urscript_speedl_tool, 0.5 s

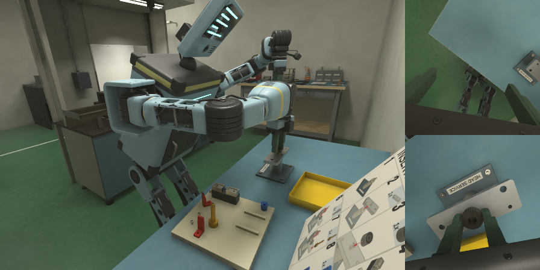R 274 330 725, -1 100 1, 76 0 65, 31. L 348 139 1002, 0 100 1, -17 1 -99, 110. Base. Camera 434, -1 34 94, 100 4 0

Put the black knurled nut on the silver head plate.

speedl(in_tool([0.000, -0.001, 0.001, 0.00, -0.01, 2.11]), a=5) # right
rq_move(193) # right
speedl(in_tool([0.000, 0.000, 0.000, 0.00, 0.00, 0.00]), a=5) # left
rq_move(0) # left
set_base([0.000, 0.000, 0.000])
